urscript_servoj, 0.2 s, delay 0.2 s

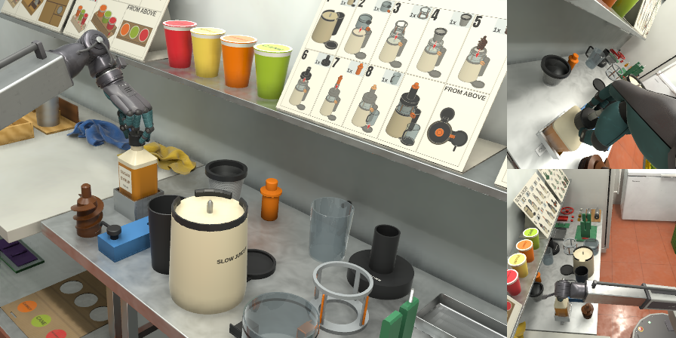R joints 0 106 274 -36 -97 75, 808 -104 200, 2 2 -100, 14 -99 -2, 33, tips 15 21 122, 24 70 123, 6 68 123, -8 29 64, -17 31 56. Torso joints 457. Base. Camera -111 -1040 711, 77 49 -41, 56 -82 6
servoj([0.0019, 1.8585, 0.274, -0.6233, -1.7001, 1.3032])
rq_move(163)
set_thumb([0.015, 0.021, 0.122])
set_index([0.024, 0.070, 0.123])
set_middle([0.006, 0.068, 0.123])
set_ring([-0.008, 0.029, 0.064])
set_little([-0.017, 0.031, 0.056])
set_torso([0.457])
set_base([0.000, 0.000, 0.0000])

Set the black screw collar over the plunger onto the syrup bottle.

servoj([0.0389, 1.8722, 0.229, -0.4757, -1.4292, 0.8488])
rq_move(152)
set_thumb([0.015, 0.018, 0.122])
set_index([0.024, 0.073, 0.123])
set_middle([0.006, 0.071, 0.123])
set_ring([-0.009, 0.029, 0.064])
set_little([-0.016, 0.031, 0.057])
set_base([0.000, 0.000, 0.0002])
